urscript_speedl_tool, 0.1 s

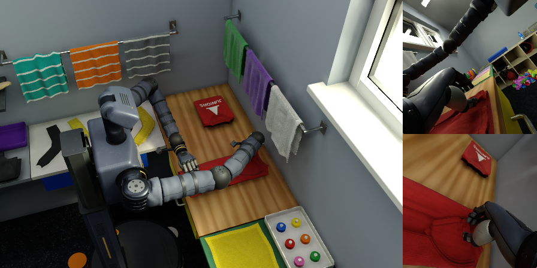R 213 1539 1299, 3 99 -15, -15 16 98, 25, tips 15 27 124, 21 67 125, 4 67 125, -12 67 122, -28 69 110. L -69 1544 1173, 29 65 -70, -25 76 60, 24, tips 15 -27 125, 21 -66 125, 4 -67 125, -12 -67 122, -27 -69 109. Base. Camera 2397, 0 73 69, 100 1 0

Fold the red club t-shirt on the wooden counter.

speedl(in_tool([0.008, -0.032, -0.031, -0.13, 0.00, 0.21]), a=5) # right
rq_move(188) # right
set_thumb([0.000, 0.000, 0.000]) # right
set_index([0.000, 0.000, 0.000]) # right
set_middle([0.000, 0.000, 0.000]) # right
set_ring([0.000, 0.000, 0.000]) # right
set_little([0.000, 0.000, 0.000]) # right
speedl(in_tool([-0.018, 0.032, -0.077, -0.28, -0.12, -0.19]), a=5) # left
rq_move(190) # left
set_thumb([0.000, 0.000, 0.000]) # left
set_index([0.000, 0.000, 0.000]) # left
set_middle([0.000, 0.000, 0.000]) # left
set_ring([0.000, 0.000, 0.000]) # left
set_little([0.000, 0.000, 0.000]) # left
set_base([0.000, 0.000, 0.00])
